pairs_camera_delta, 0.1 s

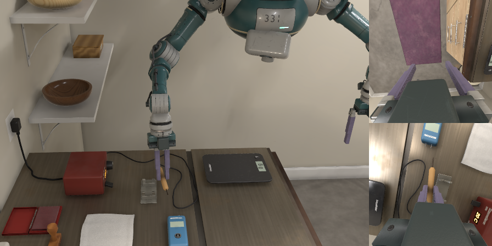R -67 163 1265, 2 96 28, -97 8 -21, 15. L 568 52 1314, -2 88 48, -100 2 -7, 80. Camera 818, 2 -88 -48

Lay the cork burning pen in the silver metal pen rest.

R: position x=-29 y=+2 z=+6 rotation rx=+0.2 ry=+6.7 rz=+3.3 grip=-15 | L: position x=+0 y=+0 z=+0
